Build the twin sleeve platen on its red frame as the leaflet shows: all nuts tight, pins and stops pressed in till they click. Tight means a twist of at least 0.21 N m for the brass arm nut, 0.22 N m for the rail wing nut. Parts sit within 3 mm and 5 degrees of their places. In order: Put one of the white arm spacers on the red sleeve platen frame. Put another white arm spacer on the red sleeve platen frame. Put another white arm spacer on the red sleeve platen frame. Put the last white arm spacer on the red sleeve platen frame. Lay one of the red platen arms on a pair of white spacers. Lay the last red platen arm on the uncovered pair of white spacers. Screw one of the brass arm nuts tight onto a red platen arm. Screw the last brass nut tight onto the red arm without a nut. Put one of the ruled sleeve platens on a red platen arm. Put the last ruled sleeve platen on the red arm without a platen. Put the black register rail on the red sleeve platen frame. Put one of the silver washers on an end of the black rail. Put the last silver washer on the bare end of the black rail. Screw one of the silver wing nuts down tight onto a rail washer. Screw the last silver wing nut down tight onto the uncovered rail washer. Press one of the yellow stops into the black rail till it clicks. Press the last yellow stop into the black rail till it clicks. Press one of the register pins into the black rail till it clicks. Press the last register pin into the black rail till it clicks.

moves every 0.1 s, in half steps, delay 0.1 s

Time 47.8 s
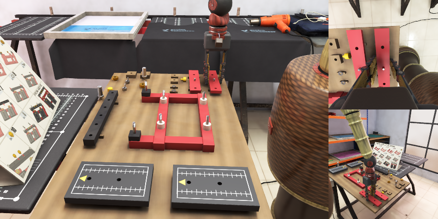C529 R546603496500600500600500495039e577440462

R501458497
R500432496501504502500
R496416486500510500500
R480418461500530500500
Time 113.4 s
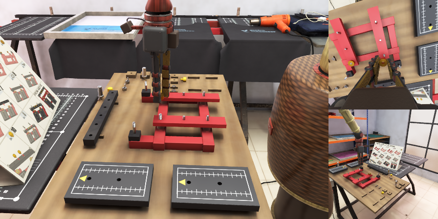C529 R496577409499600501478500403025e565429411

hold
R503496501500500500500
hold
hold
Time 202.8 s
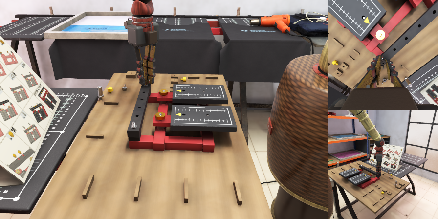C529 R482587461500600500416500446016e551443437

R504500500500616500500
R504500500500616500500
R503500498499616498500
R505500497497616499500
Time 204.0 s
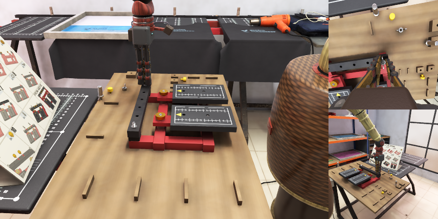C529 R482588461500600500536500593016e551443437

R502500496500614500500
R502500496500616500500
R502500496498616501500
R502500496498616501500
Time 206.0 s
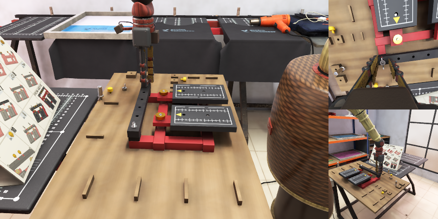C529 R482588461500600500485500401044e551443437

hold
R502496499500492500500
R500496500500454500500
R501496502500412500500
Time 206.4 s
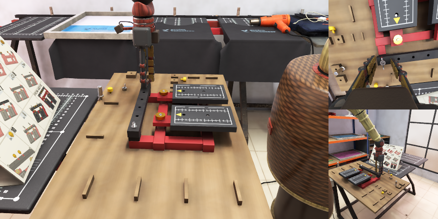C529 R482588461500600500491500400049e551443437

R503498501500390500500
R504498500500386500500
R502496499500386500500
R502496499498386501500
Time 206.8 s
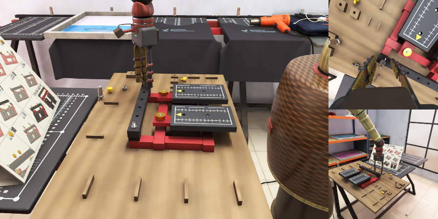C529 R482588461500600500564500423049e551443437

R503496501498384501500
R503498501500384500500
R503496501501386502500
R503498501500386500500
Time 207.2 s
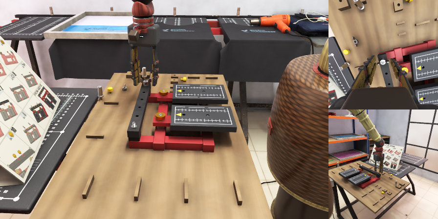C529 R482588461500600500600500496049e551443437

R503498501500386500500
R500496500500386500500
R502496499500386500500
R503496501500386500500
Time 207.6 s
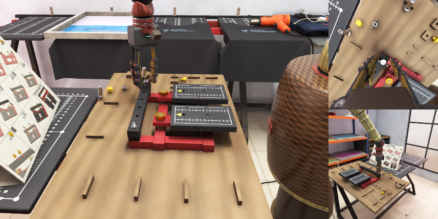C529 R482588461500600500570500572049e551443437

R503498501500386500500
R503498501499386503500
R502498499498386501500
R503496501500386500500
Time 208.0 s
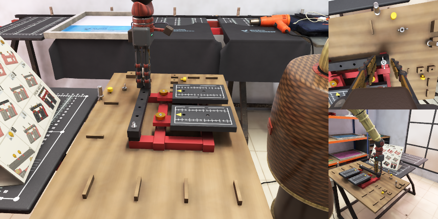C529 R482588461500600499494501600049e551443437

R501496502501386502500
R503496501501386502500
R502496499500386500500
R502496499500384500500
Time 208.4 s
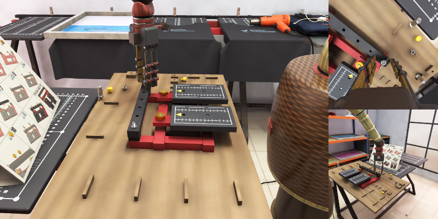C529 R482588461500600500422500563049e551443437

R502498499500384500500
R503498501501386502500
R503496501501386502500
R503496501500394500500
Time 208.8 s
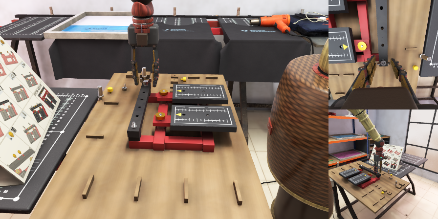C529 R482588461500600500401500484049e551443437

R502496499500432500500
hold
hold
hold
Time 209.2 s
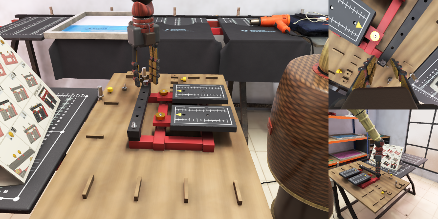C529 R482588461500600500416500446049e551443437

R503498501498454501461
R503498501498414501500
R503496501500432500500
hold
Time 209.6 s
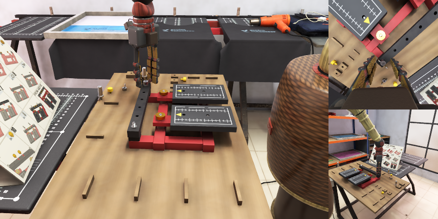C529 R482588461500600499441499419049e551443437

hold
hold
hold
hold
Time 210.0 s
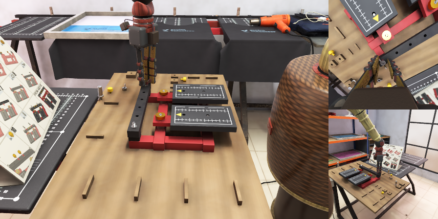C529 R483588461500600500445500417021e551443437

hold
R500498500500550500500
R500498500500600500493
R500498500500622500500
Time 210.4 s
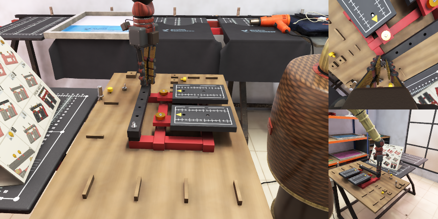C529 R483588461500600500427500431016e551443437

R500498500500624500500
R501498502500624500500
R501498502500624500500
R504498502500624500500
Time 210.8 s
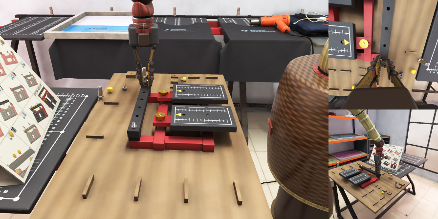C529 R482588461500600499401500514016e551443437

R504498502500622500500
R506498501499622498500
R506498501499624498500
R507498500499624498500
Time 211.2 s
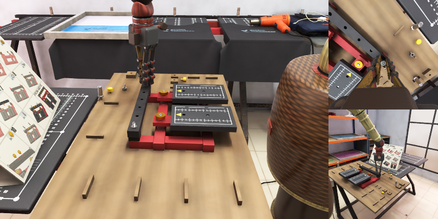C529 R482588461499600500449500586016e551443437

R507498500499624498500
R508498497499624498500
R508498497499624498500
R507498496499624498500
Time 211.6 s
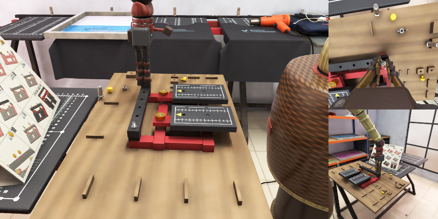C529 R482588461499600500536500593016e551443437

R507498496497624499500
R507498496497624499500
R506498494497624499500
R506498494499624498500
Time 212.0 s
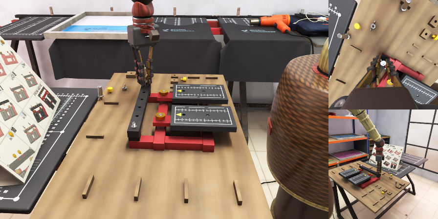C529 R482588462499600500596500529016e551443438

R505498492499624498500
R503498493498624501500
R503498493498624501500
R501498494498622501500
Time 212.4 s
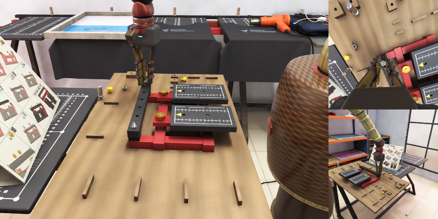C529 R482588462500600500582500443016e551443438

R500498493500622500500
R500498496500624500500
R500498496498616501533
R500498496498574501500
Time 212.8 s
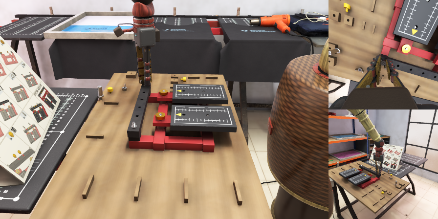C529 R483588461500600500508500400016e551443437

R498498497498528501500
hold
hold
R501498497500500500500
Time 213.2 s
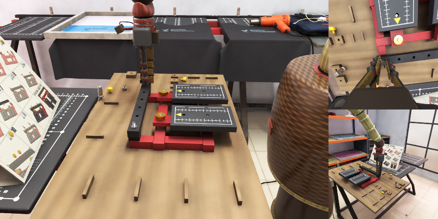C529 R482588461500600499486499401021e550443438

R504496500
hold
hold
hold
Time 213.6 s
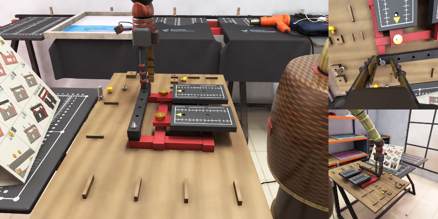C529 R482588461500600500485500401049e551443437

R500496500500492500500
R500496500500452500500
R503496501500410500500
R504498500500390500500
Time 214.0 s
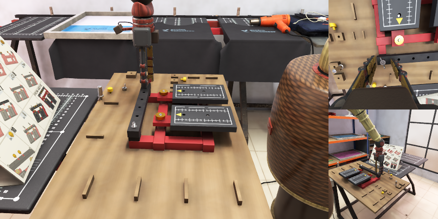C529 R482588461500600500508500400049e551443437

R503498501501386502500
R502498499498386501500
R502496499500386500500
R503496501500386500500
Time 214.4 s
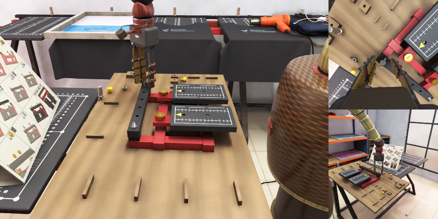C529 R482588461500600499579500439049e551443437

R503496501500386500500
R503496501500386500500
R502496499500386500500
R502498499498386501500
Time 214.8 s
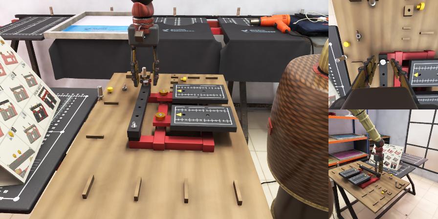C529 R482588461500600500598500517049e551443437

R503498501498386501500
R501498502500386500500
R503496501501386502500
R503496501501386502500
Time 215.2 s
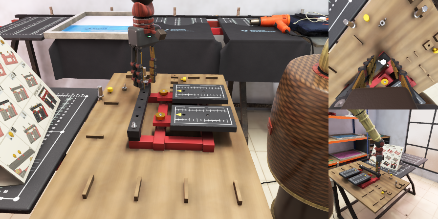C529 R482588461500600500553500585049e551443437

R503496501500386500500
R500496500500384500500
R500498500500384500500
R503498501500386500500
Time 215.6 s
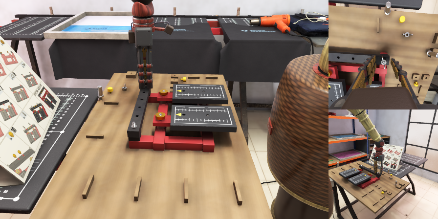C529 R482588461500600499472501596049e551443437

R504498500501386502500
R503496501501386502500
R502496499500386500500
R500496500500386500500
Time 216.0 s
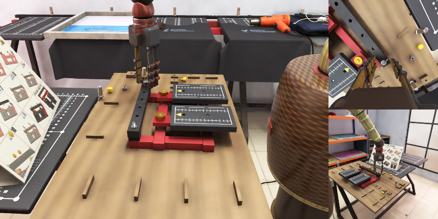C529 R482588461500600500410500544049e551443437

R502498499500386500500
R503498501498386501500
R503496501498386501460
R503496501501386502500
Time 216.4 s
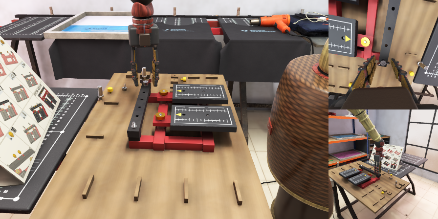C529 R482589461500600499407500463049e551443438

R503496501501394502500
R503496498500432500500
R502496499500474500500
hold
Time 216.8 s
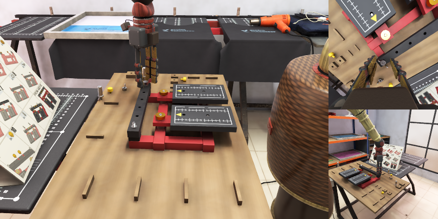C529 R482588461500600500445500416039e551443437

hold
hold
hold
hold
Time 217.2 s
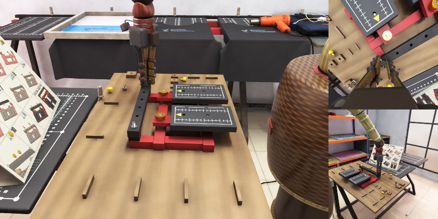C529 R483588461500600500445500416017e551443437

R500496500500550500500
R500496500500600500500
R500496500500622500500
R500496500500624500500
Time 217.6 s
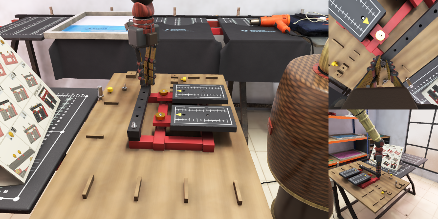C529 R482589461500600500414500449016e551443437

R501496502500624500500
R503496501500624500500
R503496501500624500500
R504496502500624500500
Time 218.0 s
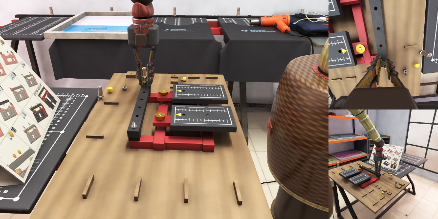C529 R482589461500600500407500536016e551443437

R506496501500624500500
R506496501499624498500
R507496500499624498500
R506496498499624498500
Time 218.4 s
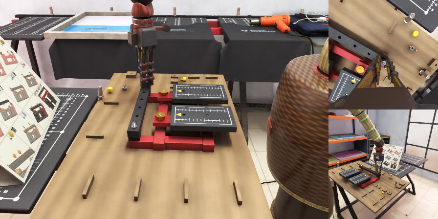C529 R482589461500600500470500595016e551443437

R508496497499622498500
R508496497497622499500
R508496497497624499500
R507496496499624498500
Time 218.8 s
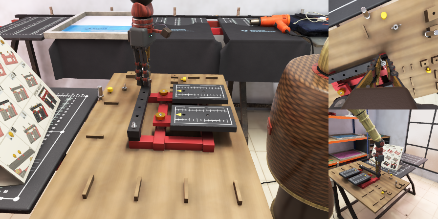C529 R482589461499600500555500583016e551443438

R507496496499624498500
R506496494497624499500
R506496494497624499500
R505496492500624500500
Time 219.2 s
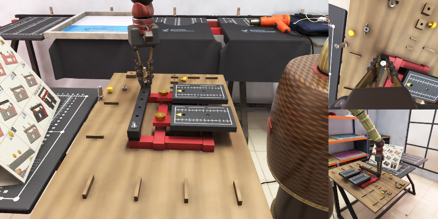C529 R482589462500600500600500508016e551443438

R503496493500624500500
R503496493498624501500
R501496494498624501500
R501496494498624501500
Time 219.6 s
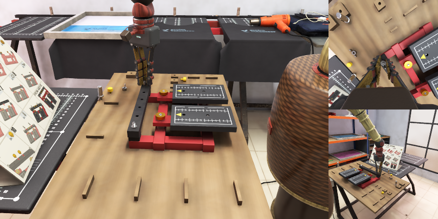C529 R483589462500600500568500427016e551443437

R500496496498624501500
R500496496498616501533
R500496496500574500500
hold
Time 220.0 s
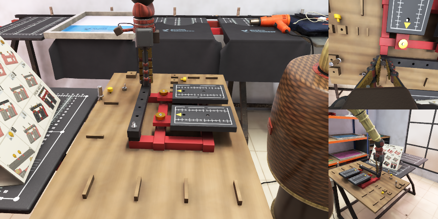C529 R483589461500600500491500400016e551443437

R499496498498504501500
hold
hold
hold
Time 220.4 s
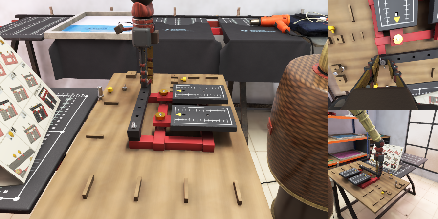C529 R482589461500600499486499401037e551443438

hold
R502498499500492500500
R502498499500454500500
R502498499500412500500
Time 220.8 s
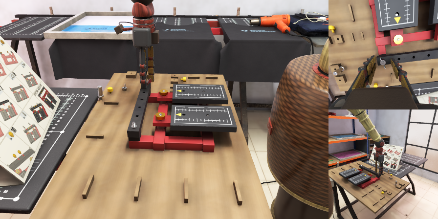C529 R482589461500600499491499400049e550443438

R503496501501390502500
R503496501501386502500
R503496501500384500500
R502496499500384500500
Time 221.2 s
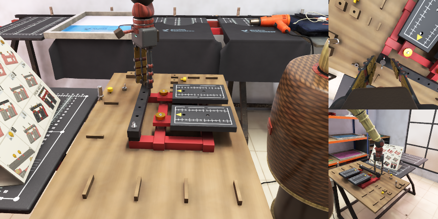C529 R482589461500600500565500424049e551443437

R502498499500386500500
R503498501500386500500
R503496501500386500500
R503496501500386500500
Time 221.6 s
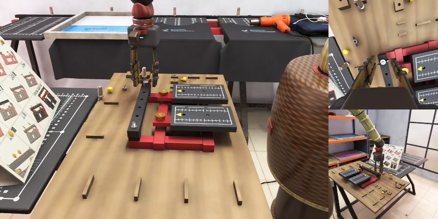C529 R482589461500600500600500497049e551443437

R503496501500386500500
R503498501500386500500
R502498499498386501500
R502498499500386500500
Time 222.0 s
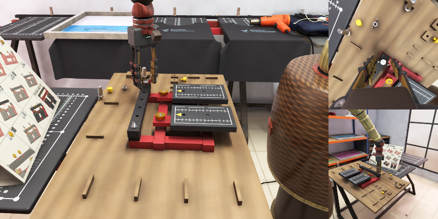C529 R482589461500600500569500572049e551443438

R503496501500386500500
R503496501500386500500
R503496501501386502500
R503496501501386502500
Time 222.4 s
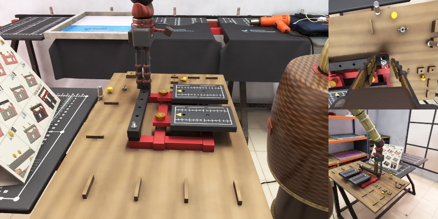C529 R482589461500600500493500600049e551443437

R502496499500386500500
R500496500500386500500
R500498500500384500500
R503498501500384500500
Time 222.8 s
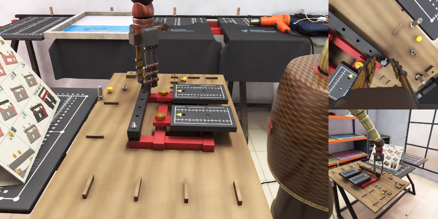C529 R482589461500600500421500562049e551443437

R503498501500386500500
R503496501498386501500
R502496499498386501500
R502496499501386502460
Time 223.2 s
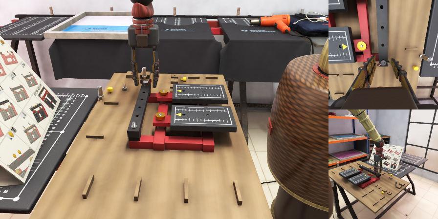C529 R482589461500600499401500483049e551443438

R503498501501386502500
R503498501500394500500
R503496501500432500500
R502496499500474500500
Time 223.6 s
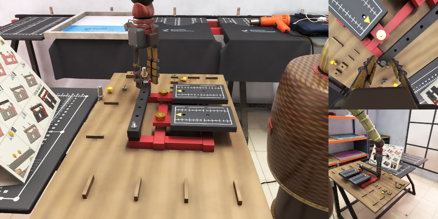C529 R482589461500600500442500419045e551443437

hold
hold
hold
hold
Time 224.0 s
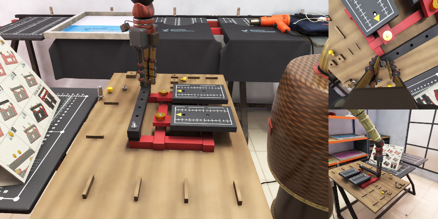C529 R483589461500600500446500416017e551443437

hold
R500496500500546500500
R500496500500594500500
R500496500500614500500
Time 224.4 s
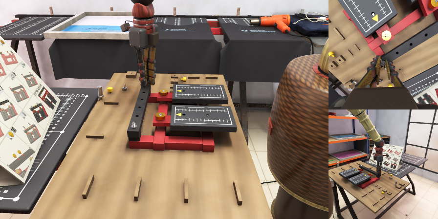C529 R483589461500600500429500429016e550444437

R500496500500616500500
R501496502500616500500
R501496502500614500500
R504496502500614500500
